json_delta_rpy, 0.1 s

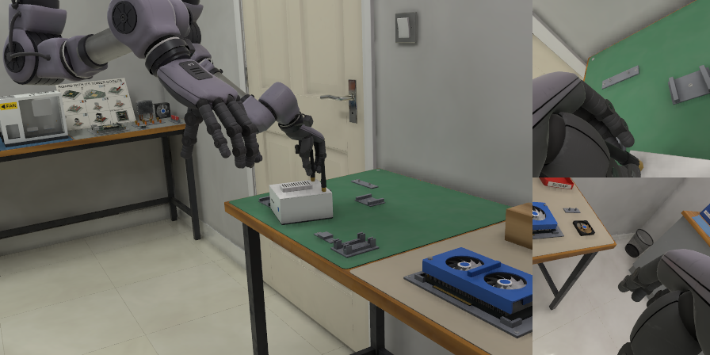R 400 -300 303, 0 0 -100, 100 0 0, 96, tips 15 -12 123, 26 105 124, 5 106 125, -16 106 122, -40 102 103. L 209 343 102, 1 -1 -100, -16 -99 0, 16, tips 15 -31 124, 22 -63 126, 5 -63 125, -11 -40 66, -27 -38 60. Base. Camera 885 -922 475, -53 81 -26, 85 53 -7

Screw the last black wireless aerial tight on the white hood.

{"left": {"position": {"x": 0.5, "y": -0.2, "z": 0.4}, "rotation": {"roll": 0.0, "pitch": -0.2, "yaw": 12.1}, "grip": 0.10, "thumb": {"thumb_x": -0.1, "thumb_y": -3.9, "thumb_z": 1.0}, "index": {"index_x": -1.0, "index_y": 3.0, "index_z": 0.0}, "middle": {"middle_x": 0.0, "middle_y": 3.0, "middle_z": 0.0}}}
